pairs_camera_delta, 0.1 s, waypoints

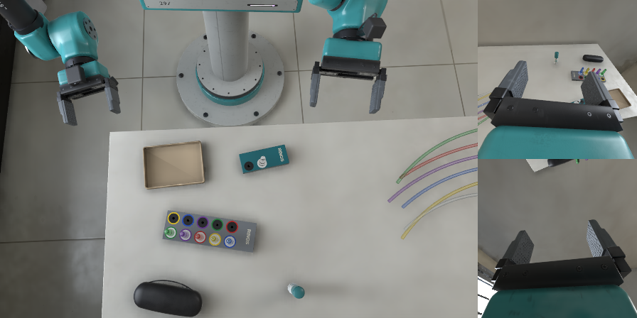R -324 -101 806, 24 96 -10, 96 -25 -9, 94. L 185 -101 644, -14 99 -4, -98 -14 14, 94. Camera 913, -1 -24 -97

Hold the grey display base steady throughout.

R: position x=+2 y=+3 z=-1 rotation rx=-0.5 ry=-1.2 rz=-0.7 grip=-40 | L: position x=-2 y=+2 z=+1 rotation rx=+1.0 ry=+0.1 rz=+0.5
